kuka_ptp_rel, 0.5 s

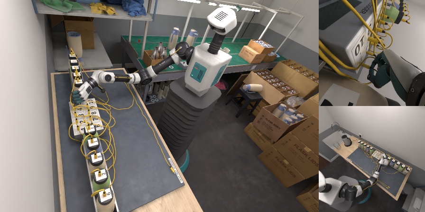R joints 34 25 74 49 -40 -102, 703 -416 137, 81 -43 -40, 48 88 2, 0, tips 18 38 106, 19 52 108, 7 46 61, -10 43 55, -22 43 50. Torso joints 427. Base. Camera 952 340 870, -62 -39 -68, -67 71 21

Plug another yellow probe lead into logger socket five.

PTP_REL {A1 0.11, A2 0.10, A3 -0.08, A4 0.11, A5 -0.10, A6 -0.02}
GRIP(0.1)
SET_thumb({thumb_x 0.9, thumb_y 6.0, thumb_z -4.8})
SET_index({index_x 0.9, index_y -5.7, index_z -5.9})
SET_ring({ring_x 0.3, ring_y 0.9, ring_z 0.2})
SET_little({little_x -0.4, little_y -0.8, little_z 1.0})
